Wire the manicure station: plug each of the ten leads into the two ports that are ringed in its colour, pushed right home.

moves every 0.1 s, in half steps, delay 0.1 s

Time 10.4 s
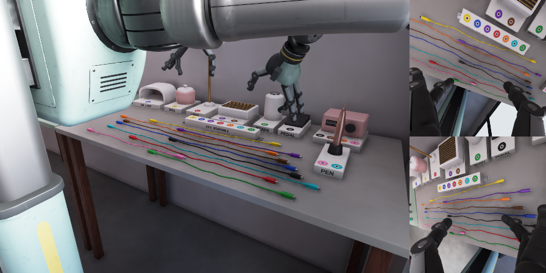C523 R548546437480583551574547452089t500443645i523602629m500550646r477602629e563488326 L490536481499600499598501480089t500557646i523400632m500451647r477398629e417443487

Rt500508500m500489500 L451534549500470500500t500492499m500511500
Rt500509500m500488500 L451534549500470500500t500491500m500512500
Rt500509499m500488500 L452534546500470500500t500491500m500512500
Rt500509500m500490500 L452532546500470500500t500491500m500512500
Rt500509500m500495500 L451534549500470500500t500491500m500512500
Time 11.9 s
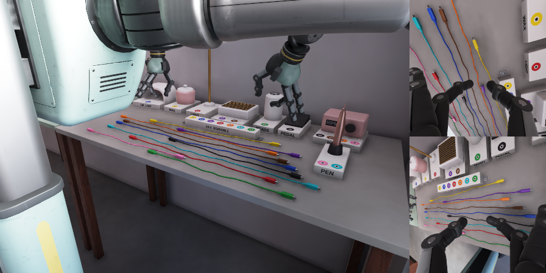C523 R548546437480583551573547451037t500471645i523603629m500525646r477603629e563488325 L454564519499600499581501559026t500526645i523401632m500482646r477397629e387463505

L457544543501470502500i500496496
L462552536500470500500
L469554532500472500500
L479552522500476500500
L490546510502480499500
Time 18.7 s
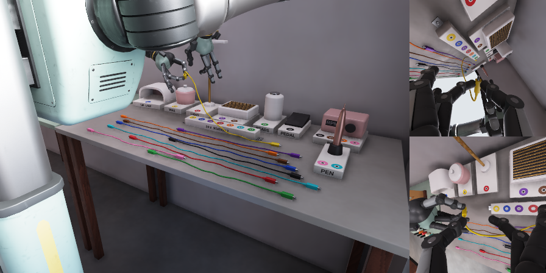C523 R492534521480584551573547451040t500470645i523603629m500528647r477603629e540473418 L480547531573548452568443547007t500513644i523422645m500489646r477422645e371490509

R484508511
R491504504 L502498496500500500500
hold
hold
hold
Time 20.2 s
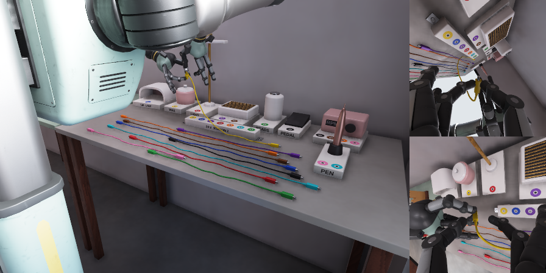C523 R488537524479582553573549452038t500471645i523603629m500527647r477603629e539474420 L481547531574548452568443547007t500513644i523422645m500489646r477422645e371490509

R487516499510500503500t500505500m500495500
R490518502t500505500m500495500
R492518506t500505500m500495500
R493514505t500505500m500495500
R496508501t500505500m500495500
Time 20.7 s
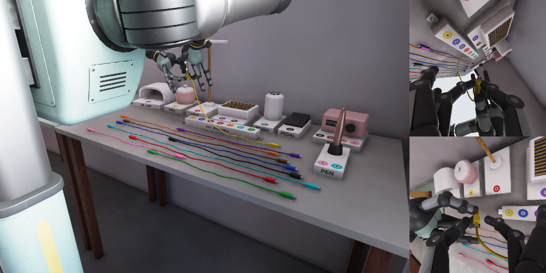C523 R485542525478580556572552455023t500478645i523603629m500519647r477603629e540479420 L481547531574548452568443547007t500513644i523422645m500489646r477422645e371490509

Rt500505500m500495500
Rt500505500m500495500
Rt500505500m500495500
Rt500501500m500494500
Rm500494500
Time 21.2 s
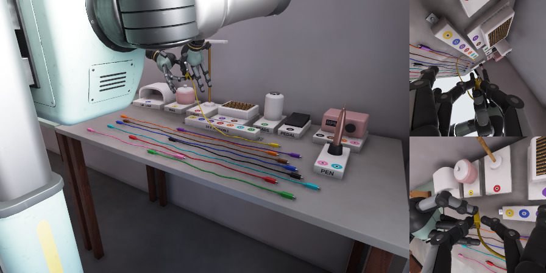C523 R485543526478580556572552455010t500484645i523603629m500512647r477603629e539480421 L481547531574548452568443547007t500513644i523422645m500489646r477422645e371490509

Rt500502499m500498499
R500498497t500519492i500497503m500476487r500497503
Rt500533480i500494505m500458467r500494505
Rt500541470i500494505m500449450r500494505
Rt500539471i500494505r500494505
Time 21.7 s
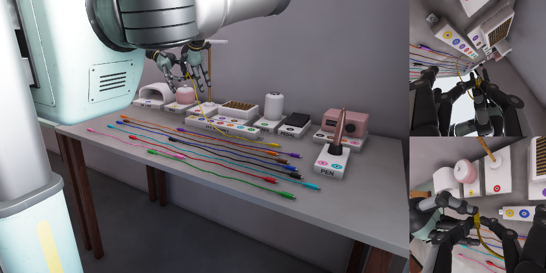C523 R485543526478580556572552455004t500487644i523598633m500509646r477598633e539480421 L481547530574548452568443547007t500513644i523422645m500489646r477422645e371490509

Rt500538473i500494505r500494505
Ri500493505r500493505
Ri500493505r500493505 Lt500495498m500508497
Lt500498499m500502499
Ri500494503r500494503 Lt500501500m500499500
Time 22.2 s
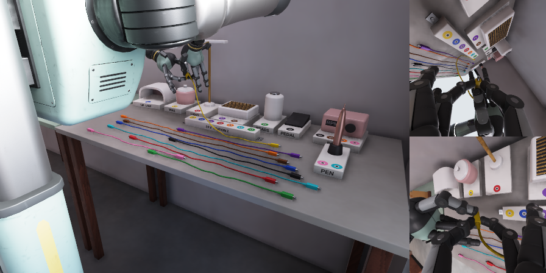C523 R485543526478580556572552455004t500488643i523589640m500510646r477589640e539480421 L481547530574548452568443547007t500513644i523422645m500489646r477422645e371490509

hold
Lt500501500m500499500
Ri500495503r500495503 Lt500501500
Ri500494503r500494503 Lt500504500m500497500
Lt500509500i500491495m500493500r500491495
Lt500512500i500484491m500489500r500483491
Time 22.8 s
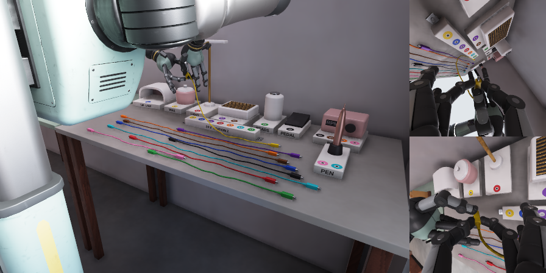C523 R485543526478580556572552455004t500488643i523582644m500510646r477582644e539480421 L481547531574548452568443547012t500516644i523422645m500487646r477422645e371490509

Lt500512500i500483490m500488500r500483490
Li500485490m500491500r500487491
Li500490492r500491493
Li500493495r500493494
hold
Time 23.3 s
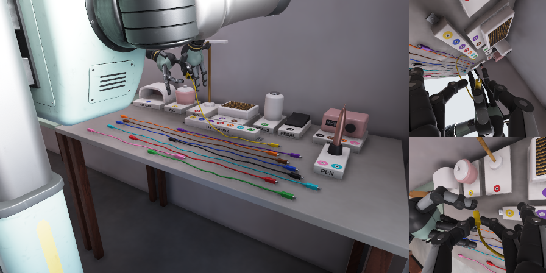C523 R485543526478580556572552455004t500488643i523579645m500510646r477579645e539480421 L481547531574548452568443547039t500529645i523401632m500473646r477401632e371490509

Li500498498m500499500r500497498
hold
R502498496e497494502 L499496498
R508494490 L491490504
R512490482500502503500 L481484511
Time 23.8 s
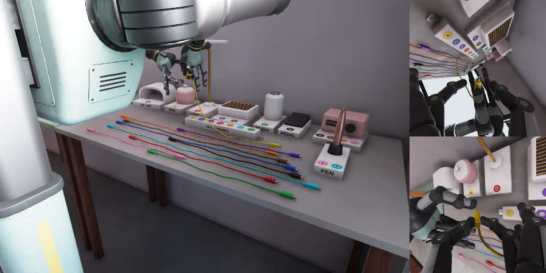C523 R485543526478580556572552455004t500488643i523579645m500510646r477579645e539479421 L481547531574548452568443547040t500530645i523398629m500472646r477397629e371490509

R519496475492514510500 L472470522
R522506472482526520500 L469458532
R519526479472540530500t500537474i500499500m500448449r500499500 L477448543
R516546489466552536500 L482446540503502500500
R509558496463558538500 L468452513516504499500
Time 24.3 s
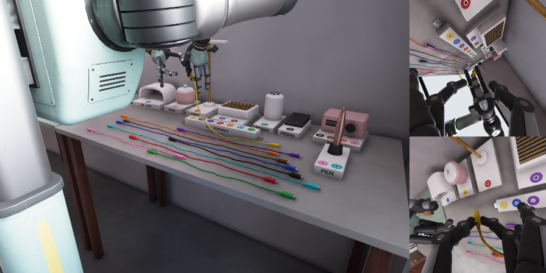C523 R489545520476583551555554437004t500488643i523578645m500510646r477578645e542481418 L474539539574548452567443547040t500530645i523398629m500472646r477397629e371485508

R504560499461560535500 L446466479532508500500
R500558500461560532500t500537473m500449450 L427492451549512500500
R500556500462562529500 L422516437562516501500
R501558502461562528500 L424530436567520505500e409474457
R503558500461560525500 L426534437566524507500e419490457
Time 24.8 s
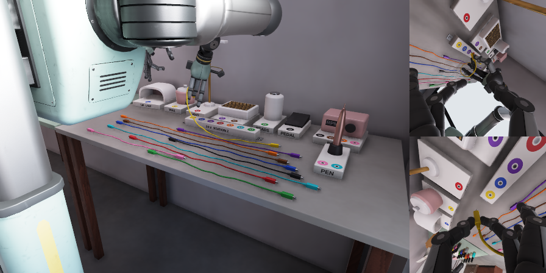C523 R490563521471590532486529405004t500488643i523578645m500510646r477578645e532494428 L457535532569564468570430513040t500530645i523398629m500472646r477397629e347474499

R504550499467552519500 L428536436563526510500e421514457
R503536500472542512500 L429534437560526512500e427526458
R499526498480530509500 L437526444552524512500
R500518497488520504500 L450520457541520510500
R502514496494510502500 L464518466530514508500
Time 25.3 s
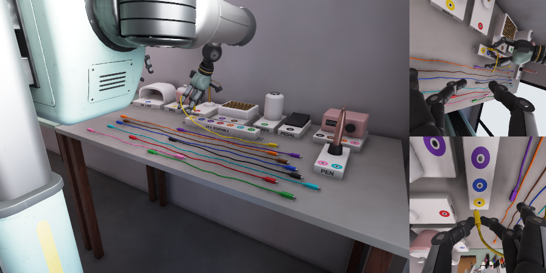C523 R491575521468593519447499415004t500488643i523578645m500510646r477578645e520499434 L438545517559581493573444460040t500530645i523398629m500472646r477397629e327480487

R502506496 L478510476519508506500
L487506485508504504500
L491502491
L495500493
hold
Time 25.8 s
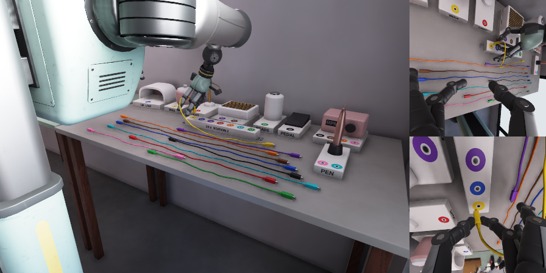C523 R491577521468593518445497417004t500488643i523578645m500510646r477578645e519499434 L433547513556583500572452450040t500530645i523398629m500472646r477397629e324483485

hold
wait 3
L502498496
hold
hold
R499500496498500501500
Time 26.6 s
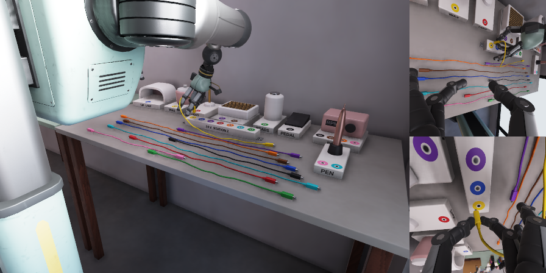C523 R491576521468593518445497417004t500488643i523578645m500510646r477578645e519499434 L433547513556583500572452450040t500530645i523398629m500472646r477397629e324483485

R497506495493496505500
R495510493487494506500e415486535 L500498497
R495514493486496508500e399490534
R498500497489496505500e412498528
R499494496
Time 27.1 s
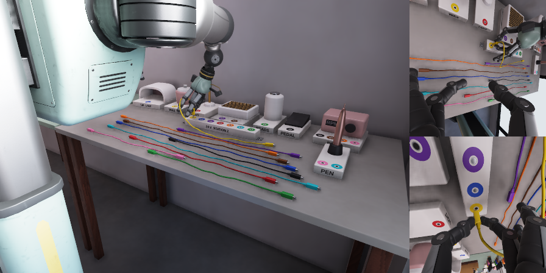C523 R490580521463592509448487416004t500488643i523578645m500510646r477578645e501497441 L433547513555583500572452450040t500530645i523398629m500472646r477397629e324483485

R501500494
R503510493
R501514492e510504498
R500514493e515502497
R501518492e512506499
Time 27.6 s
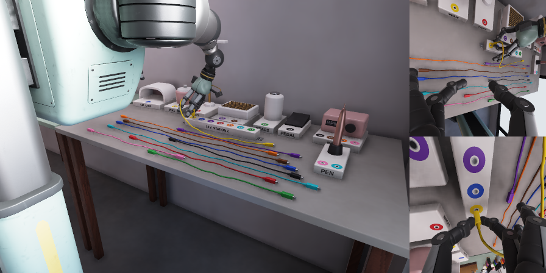C523 R490580521462592507449486415004t500488643i523578645m500510646r477578645e501498441 L433547512555583500572452450040t500530645i523398629m500472646r477397629e324483485

R501524492e506512498
R501528492500500500500e505514497
R503526493e505512497
R500522493e503510498
Rt500534476e502508499
